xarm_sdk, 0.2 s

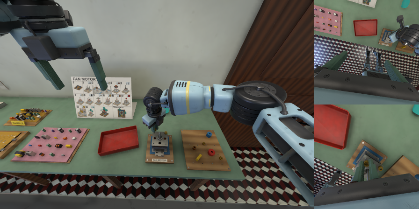R 475 27 135, 0 -1 -100, 74 -68 0, 14. L 377 212 463, 0 0 -100, 0 -100 0, 110. Base. Head 2 42. Camera 144 3 608, 74 2 -67, 3 -100 0
right.set_servo_cartesian([474.7, 26.5, 135.1, 179.9, 0.4, 47.4])
right.set_gripper_position(110)
left.set_servo_cartesian([376.8, 212.4, 462.8, 179.9, 0.1, 0.1])
left.set_gripper_position(850)
base.move(0.0, 0.0, 0.0)
head.move(1.9, 42.1)

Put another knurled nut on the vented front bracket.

right.set_servo_cartesian([474.0, 30.9, 129.5, 179.9, 0.4, 51.0])
right.set_gripper_position(83)
left.set_servo_cartesian([376.9, 211.9, 463.3, 179.9, 0.1, 0.1])
base.move(0.1, 0.0, 0.0)
